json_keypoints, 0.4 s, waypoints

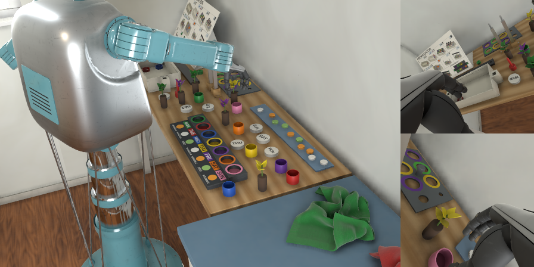R 594 -87 102, 0 0 -100, 99 -15 0, 52, tips 15 14 124, 21 80 125, 4 80 125. L 311 387 276, 0 0 -100, -100 0 0, 96, tips 15 12 123, 21 -106 124, 4 -106 125. Base. Camera -688 -1311 983, 56 64 -52, 72 -69 -8
{"right": {"points": [594.7, -86.6, 222.2, 558.8, -81.7, 102.3, 629.5, -92.6, 102.0], "thumb": [15.1, 13.8, 124.2], "index": [21.1, 80.3, 125.2], "middle": [4.2, 80.4, 125.0]}, "left": {"points": [310.7, 387.5, 395.8, 252.5, 387.4, 275.9, 368.5, 387.4, 275.8], "thumb": [15.1, 12.0, 123.1], "index": [21.2, -105.7, 124.2], "middle": [4.1, -106.2, 125.3]}, "base": [0.0, 0.0, 0.000]}

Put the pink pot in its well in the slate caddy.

{"right": {"points": [595.1, -88.8, 185.1, 559.4, -82.3, 65.2, 630.0, -94.5, 64.9], "thumb": [15.3, 13.7, 124.0], "index": [21.1, 80.5, 125.1], "middle": [4.2, 80.3, 124.8]}, "left": {"points": [310.6, 387.6, 395.8, 252.5, 387.5, 275.9, 368.5, 387.5, 275.8]}, "base": [-0.1, -0.1, 0.000]}
